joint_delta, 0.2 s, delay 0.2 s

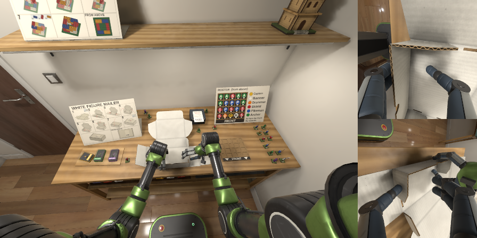R joints -2 1 99 5 -100 -86, 471 -100 75, 2 70 -71, 2 71 70, 61, tips 0 -40 145, 12 38 147, -12 38 146. L joints -23 3 93 -10 -71 -157, 464 63 24, -24 0 -97, 97 -2 -24, 40, tips 0 26 143, 12 -31 147, -12 -31 147. Torso joints 712. Base. Head -5 50. Camera 108 -8 894, 64 -6 -76, -10 -100 0

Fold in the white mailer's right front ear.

R447497505500503552497t500503500i500500500m500500500 L501504488504500499504t500507502i500503499m500503499 B500500500
